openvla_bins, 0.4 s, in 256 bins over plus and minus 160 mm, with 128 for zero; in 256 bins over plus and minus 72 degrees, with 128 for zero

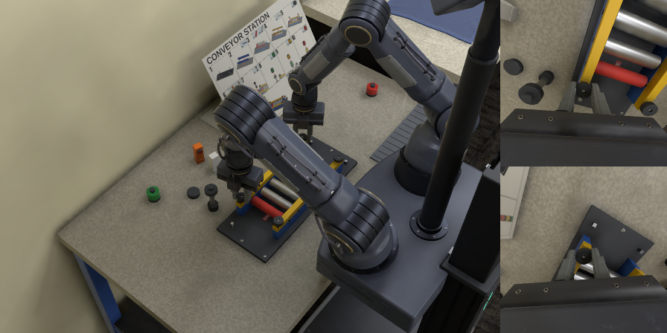R 149 -86 1829, 3 64 77, 99 6 -9, 26. L -22 79 1702, 3 63 77, 90 32 -30, 24. Base. Camera 1447, -3 -63 -77

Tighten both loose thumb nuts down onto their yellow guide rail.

128 128 128 131 182 194 38 128 128 128 130 182 194 33 128 128 128
